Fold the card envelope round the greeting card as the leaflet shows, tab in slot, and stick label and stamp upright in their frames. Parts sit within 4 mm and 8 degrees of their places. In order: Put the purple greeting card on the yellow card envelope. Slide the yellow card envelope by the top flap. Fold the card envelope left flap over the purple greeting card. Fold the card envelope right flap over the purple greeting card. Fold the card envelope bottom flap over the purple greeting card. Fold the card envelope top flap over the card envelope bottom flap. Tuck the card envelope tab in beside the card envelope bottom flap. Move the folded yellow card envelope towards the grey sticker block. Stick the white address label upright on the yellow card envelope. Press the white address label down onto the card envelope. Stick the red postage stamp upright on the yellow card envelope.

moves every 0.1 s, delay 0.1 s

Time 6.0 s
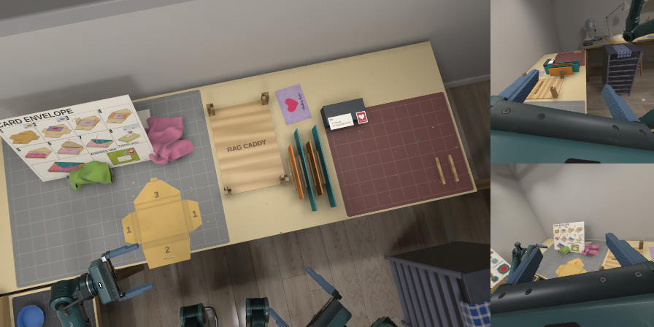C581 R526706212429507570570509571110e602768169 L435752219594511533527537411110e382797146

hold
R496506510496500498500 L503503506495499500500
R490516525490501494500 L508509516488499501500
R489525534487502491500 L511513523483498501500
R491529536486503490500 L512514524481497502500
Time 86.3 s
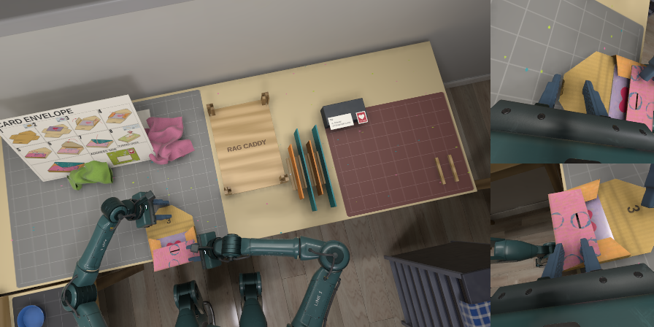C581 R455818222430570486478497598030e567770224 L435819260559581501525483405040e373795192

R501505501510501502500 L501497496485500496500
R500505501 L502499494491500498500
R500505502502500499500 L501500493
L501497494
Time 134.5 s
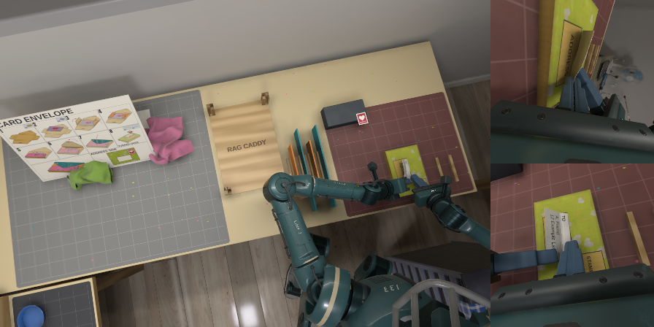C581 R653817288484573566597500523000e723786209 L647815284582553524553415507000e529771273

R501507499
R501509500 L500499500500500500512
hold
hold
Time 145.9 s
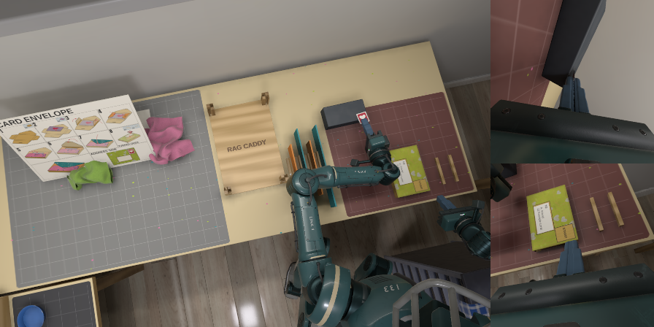C581 R667803268489574566599500517000e735778192 L609808338480531593472407525000e547777277

L500496500499503511500
L500496500499504512500
L500497500499503509500
L500499500499501505500
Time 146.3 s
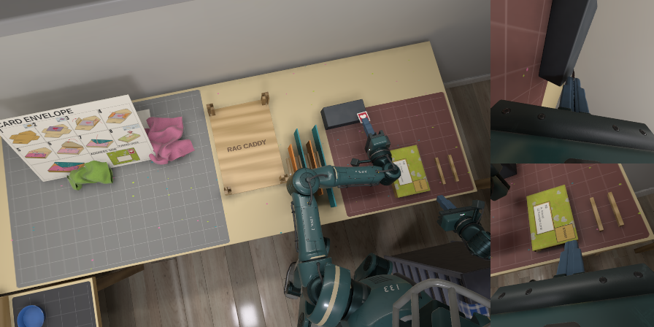C581 R667803268489574566599500517000e735778192 L609807338479529593484405526000e548775277

L500500500
hold
hold
L502491490498501501500e499491501
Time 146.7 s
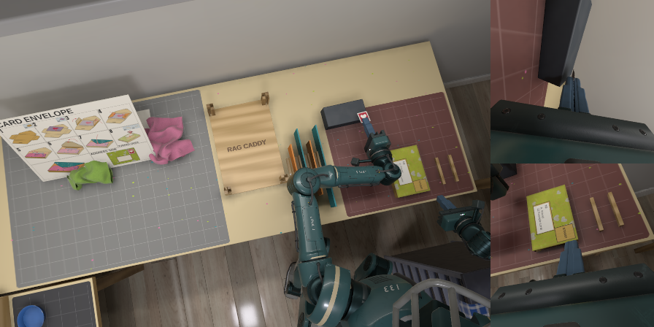C581 R667803268489574566599500517000e735778192 L609807338479529593489405527000e548775277

L506483480495503503500
L512483475495508503500
L516490475495513503500
L518497477496516503500
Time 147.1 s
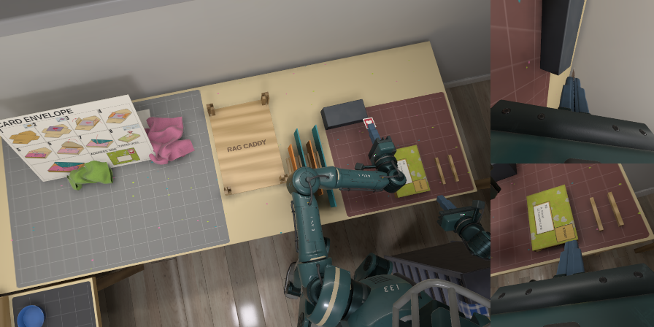C581 R667803268489574566599500517000e735778192 L613801330486534593494406534000e547770278

L519500480497518502500
L519502481498518501500
L519502481498518501500
L520502481498519501500e489494498
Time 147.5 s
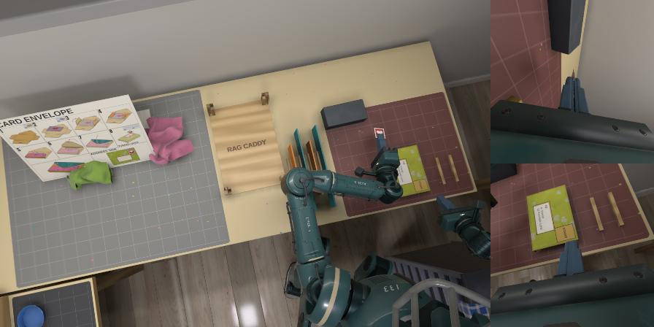C581 R667803268489574566599500517000e735778192 L621801321509538592507407537000e542769277

L519502481497519501500
L519502480497518501500
L519502480498518502500
L519501479498518502500
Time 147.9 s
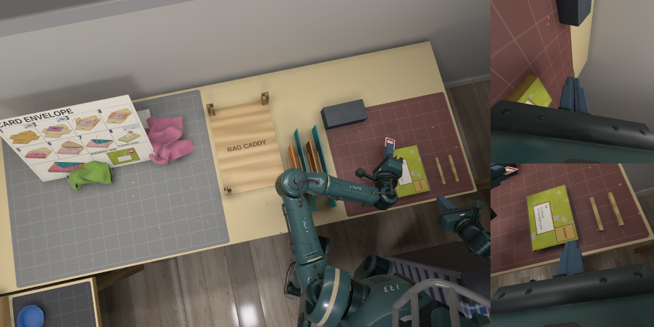C581 R667803268489574566599500517000e735778192 L629802312532541585519409537000e538767276

L518502479497519501500
L518502479497519501500
L518502479498518501500
L518502479498518501500
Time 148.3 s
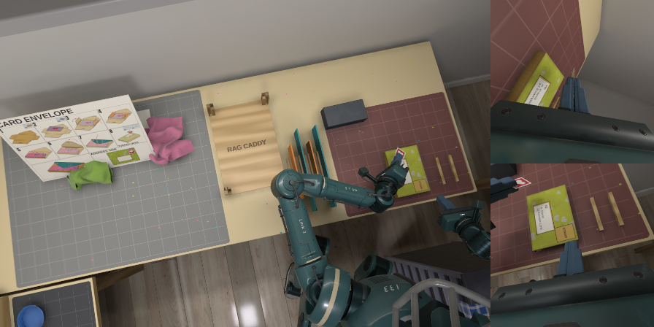C581 R667803268489574566599500517000e735778192 L638803302555545570532411532000e534766275

L518502478497519501500e496492498
L518502478497519502500
L518501478498518502500
L517502478497518501500
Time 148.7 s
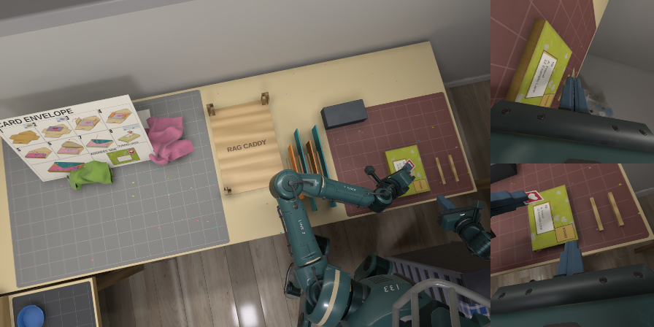C581 R667803268489574566599500517000e735777192 L644803294569549554541413526000e533763275

L517502477497519501500
L517502477498519502500
L517503478498518502500
L517508482498515501500
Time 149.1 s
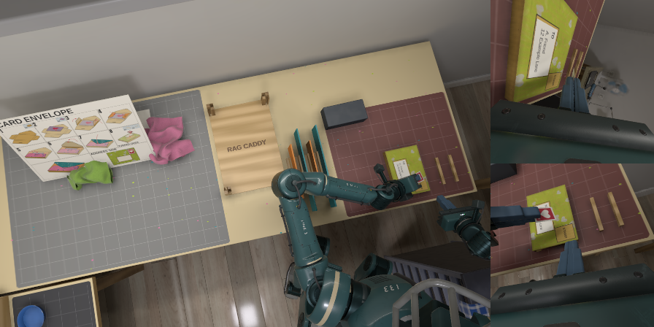C581 R667803268489574566599500517000e735778192 L653804283580552529550415516000e536758275

L517515487498512500500
L514520494499507500500
L510521499
L505518500
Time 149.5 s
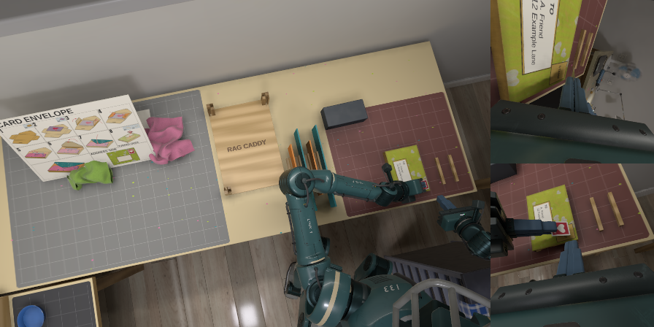C581 R667803268489574566599500517000e735778192 L659812280583553519551415511000e542761277

L502514500
L500507500
hold
hold
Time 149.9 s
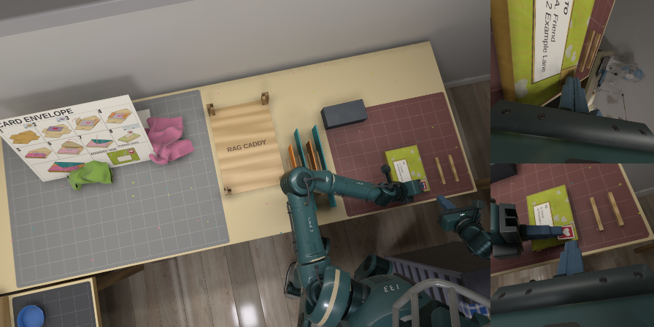C581 R667803268489574566599500517000e735778192 L659816280583553519551415511000e542765277

hold
R500507512500499500500 L500500501
R499514523500498500500 L500500503
R497518528499497500500
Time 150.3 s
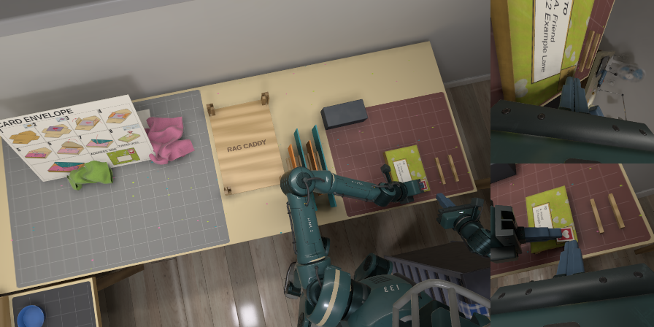C581 R667805271488574566598500518000e735778193 L659815280583553519551415511000e542765277

R497517526500497500500
R497517521
R497517514500499500500
R497515508
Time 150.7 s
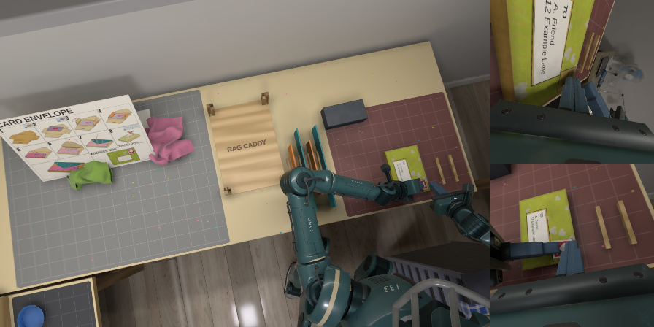C581 R666813281486574565598500521000e732782198 L659816281583553519551415511000e542764277

R498513503
R500511501
R500508500
R501505500
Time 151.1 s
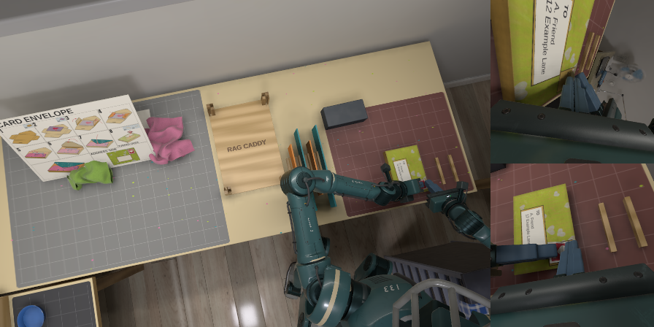C581 R665818283485574565598500522000e730785199 L659816281583553519551415512000e542765277

hold
R501504500
hold
hold
R501506500
